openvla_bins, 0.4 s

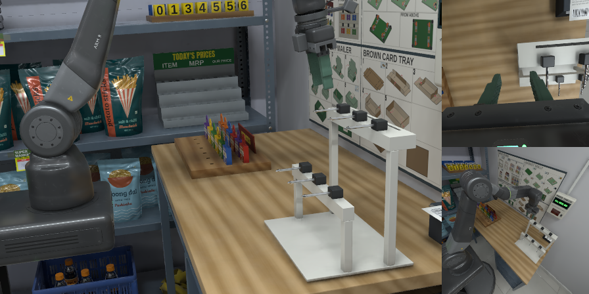R 222 -143 1183, 22 93 30, 21 25 -95, 48. Base. Camera 504, -6 -96 -27

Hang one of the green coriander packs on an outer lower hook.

93 123 196 128 128 128 111 128 128 128
